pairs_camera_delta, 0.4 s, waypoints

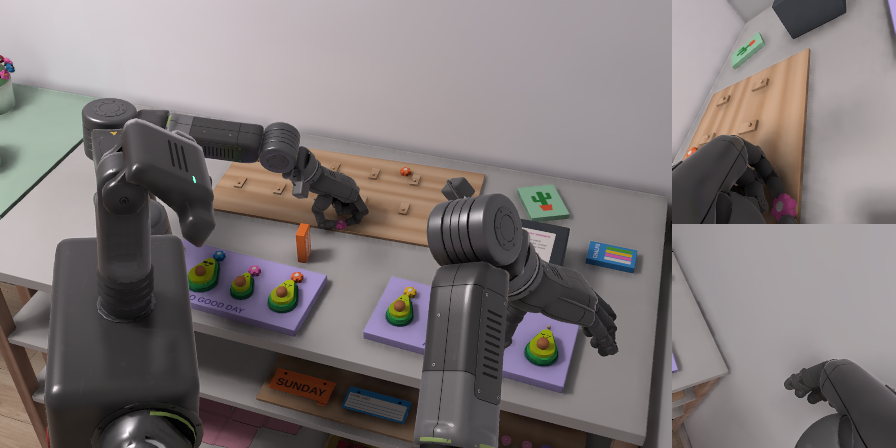R 238 133 941, 3 78 63, 98 -16 14, 96, tips 15 -12 123, 21 106 124, 4 106 125, -13 107 122, -28 104 102. L 10 5 1621, 3 77 63, -98 16 -14, 8, tips 18 -30 106, 18 -62 108, 7 -44 69, -10 -40 61, -21 -40 55. Base. Camera 1034, -3 -77 -63

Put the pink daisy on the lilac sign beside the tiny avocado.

R: position x=+0 y=+0 z=+0 rotation rx=+0.0 ry=+0.0 rz=+0.1 | L: position x=+0 y=-7 z=-6 grip=-8 thumb thumb_x=+1 thumb_y=-7 thumb_z=-3 index index_x=+1 index_y=+7 index_z=-3 middle middle_x=+0 middle_y=+0 middle_z=-4 ring ring_x=+0 ring_y=+0 ring_z=-3 little little_x=+0 little_y=-1 little_z=-3 | base forward=+0 left=+0 turn_left=+0.0
